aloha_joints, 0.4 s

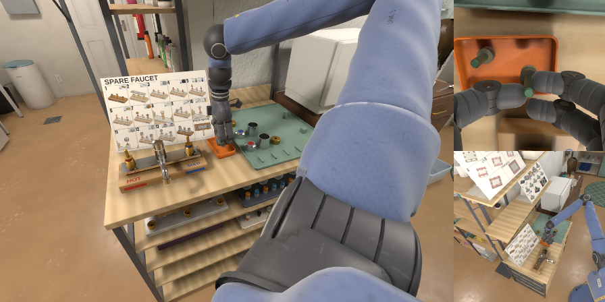R joints 3 118 -10 124 -68 19 -21, 489 -614 67, 1 0 -100, -82 57 0, 1, tips 0 -14 158, 15 11 160, -15 8 159. Torso joints 552. Base. Head -56 37. Camera 101 -80 521, 44 -66 -61, -83 -56 0
[0.061, 2.061, -0.180, 2.164, -1.193, 0.333, -0.367, 0.01, 0.000, -0.014, 0.158, 0.015, 0.011, 0.160, -0.015, 0.008, 0.159, 0.552, 0.000, 0.000, 0.000, -0.979, 0.650]

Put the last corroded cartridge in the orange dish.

[0.047, 2.044, -0.189, 2.168, -1.183, 0.305, -0.365, 0.00, 0.000, -0.012, 0.157, 0.015, 0.008, 0.159, -0.015, 0.008, 0.160, 0.552, 0.000, 0.000, 0.000, -0.978, 0.650]
